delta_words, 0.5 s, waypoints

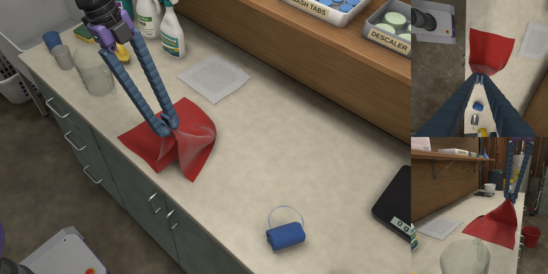R -111 689 566, 31 94 -13, 70 -13 70, 2. Camera 882, -1 80 60, 100 1 0

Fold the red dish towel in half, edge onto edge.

R left 1 up 1 near 1 close 2
